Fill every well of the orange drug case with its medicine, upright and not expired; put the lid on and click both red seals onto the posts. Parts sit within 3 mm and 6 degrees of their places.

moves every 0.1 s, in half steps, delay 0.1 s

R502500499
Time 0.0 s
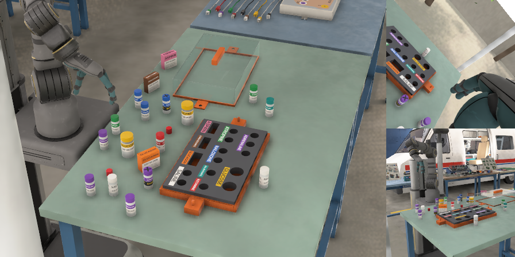C536 R439708575500600500594500466081t513490603i518589604m503590605e393678654

R513500499t500506501i500494501m500494500
R530500501t500511501i500489501m500488500
R560500505499500498500t500511501i500488501m500488500
R590500506499500496500t500512500i500489500m500488500
R615500509498500494500t500511500i500489500m500488500
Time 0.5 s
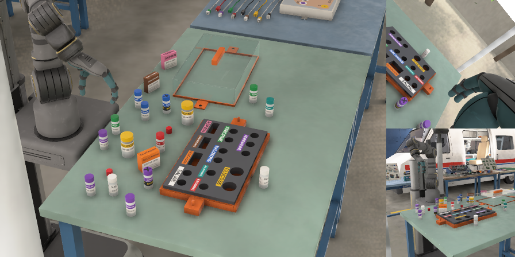C536 R444708575500600500594500466065t513500605i518577606m503578605e393678653

R633500511497500493500t500505500i500499500m500496500
R640500512497500493500t500513500i500493500m500495500
R644500513497500493500t500502500i500498500
R644500513497500493500t500504500i500496500m500495500
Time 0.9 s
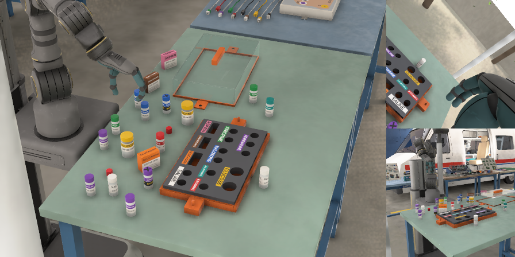C536 R465708577503600498594496466046t513511605i518570606m503570605e397678647

R646500512499500492500t500505499i500497499m500497499
R644500513499500492500t501520496i500487498m500493499
R644500513499500492500t500499500i500499500m500499500
R644500513497500493500
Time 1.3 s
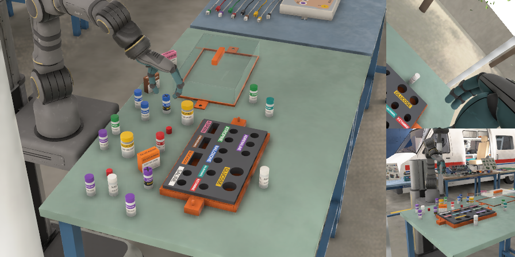C536 R487708579507600498594493466029t513522603i518562605m504565605e405680638

R644500513496500491500
R644504513t500495500
R644508511496500491500
R640522508497500493500
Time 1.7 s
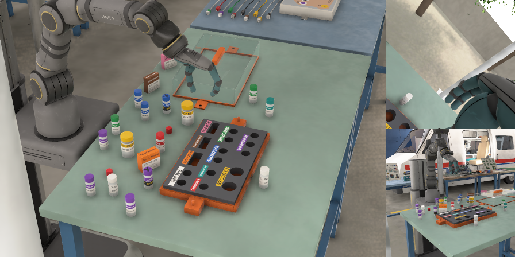C536 R510708581510599497593489466041t513513604i518566605m503566605e418685629

R635540505497500493500
R618568499498500494500
R594596493
R568616488499500496500
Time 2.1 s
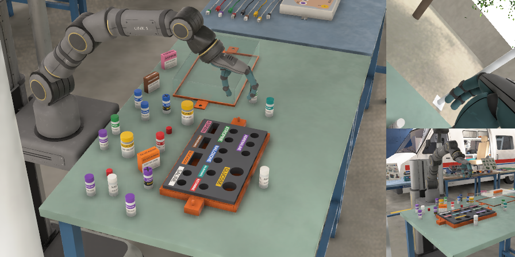C536 R531715582513599495593486466041t513512604i518566605m503566605e434696623

R550628485
R538634483
R534638483
R530636482
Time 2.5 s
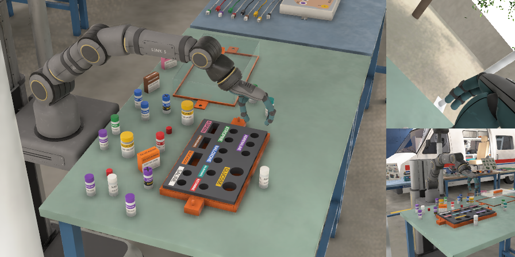C536 R540735579514599495593485466041t513512604i518566605m503566605e438701621

R528628483
R524606484
R519582488
R512552493
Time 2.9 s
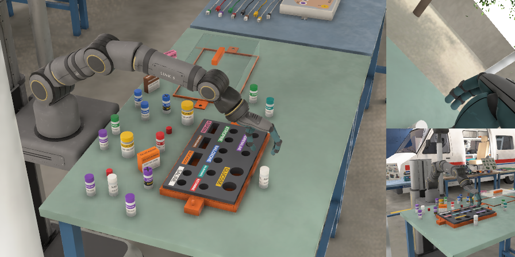C536 R544755577515599495593485466041t513512604i518566605m503566605e442708619

hold
hold
hold
hold
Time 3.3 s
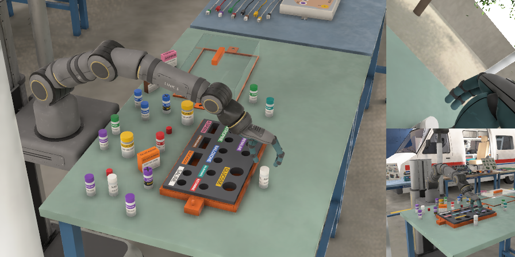C536 R545760576515599495593484466041t513512604i518566605m503566605e443709618

R497518499t500504500i500496500m500497500
R496536500t500506500i500495500m500495500
R496550500i500495500
R498548501t500504500i500494500m500495500
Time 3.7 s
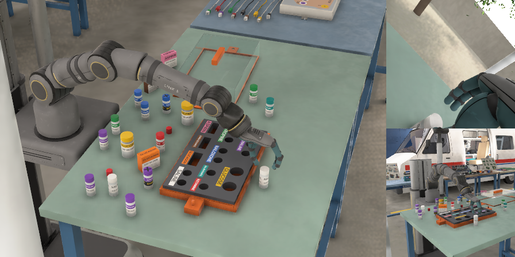C536 R545764576515599495593484466033t513517604i518562606m503562605e443710618

R500534500t500503500i500494500m500495500
Rt500503500i500494500m500495500
Rt500503500i500494500m500495500
Rt500503500i500494500m500495500
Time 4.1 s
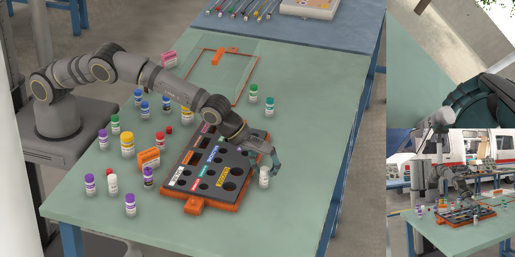C536 R545769576515599495593484466023t513520604i518555606m504556605e443711617

Rt500504500i500494500m500495500
Rt500499500i500499499m500495500
Rm500495500
Rt500505499i500495498m500499499
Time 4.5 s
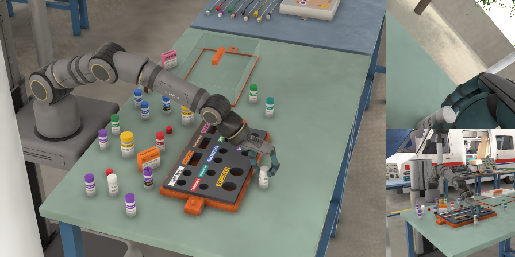C536 R545768576515599495593484466021t513519605i518553605m503551606e443711617

Rt501514497i500490498m500499499
Ri500491498
Rt501514497i499491498m500497499
Rt501514496i499490496m500496498
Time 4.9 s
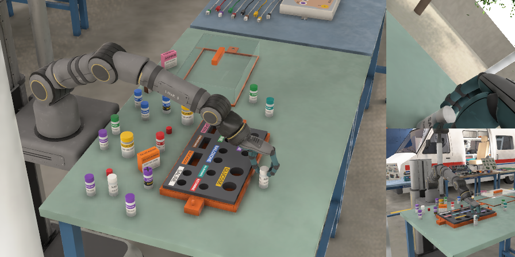C536 R545769576515599495593484466018t513521604i518551606m503552605e443711617

R500490500
R500472500t502515496i499489496
R486450501
R463430504500496500500
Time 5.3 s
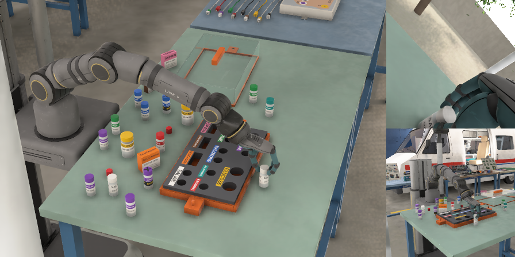C536 R545765576515599495593484466017t512521604i518551605m503552605e443709618

R429430504500494500500t502516496
R396446508500490500500i499488496
R372470513500488500500t502517495
R360486516500486500500t502519494i499486495m501495498
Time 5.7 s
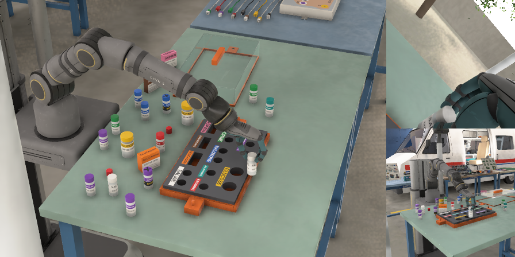C536 R531756578515599495594484470017t513522604i518551605m503552605e430696618

R356496515501484502500
R353498514501484502500
R358500515501486502500m500495498e385456514
R366500514501486502500e395464523
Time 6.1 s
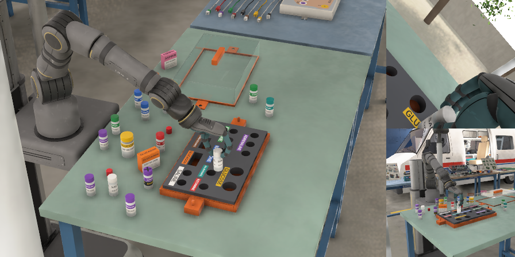C536 R509756580516599496596484478017t512522604i518551605m504552605e411686620

R391508512
R428518507501492502500
R463524504
hold
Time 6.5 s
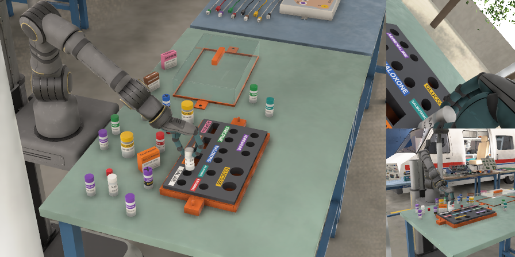C536 R495758582515599497597484482017t512522604i518551605m503552605e401684623

hold
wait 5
R501500497t503519494
hold
hold
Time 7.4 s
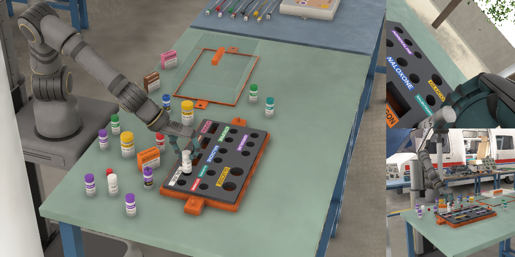C536 R494759581515599497597485483017t513522604i518551605m503552605e401684622

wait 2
R502502499504500500500
R502506499508500503500
R502512499508500503500
R502514499505500502500
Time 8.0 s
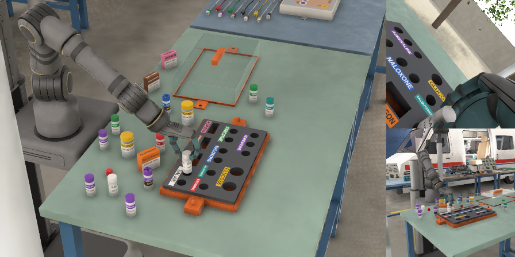C536 R494759581514599500597486482017t513522604i518551605m503552605e401684621

R502516499
R502516499
R500516500
R500516500
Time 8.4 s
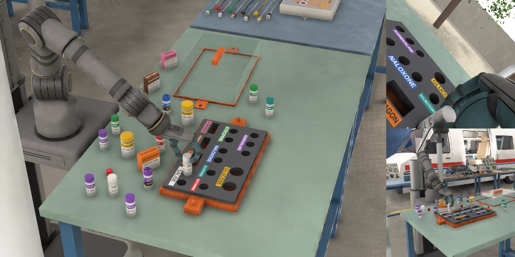C536 R494762581514599501597487482017t513522604i518551605m503552605e402685619

R500514500t503519494i498485494m500496499
R500514500
R500514500
R500516500t503516495i500487495m501497499
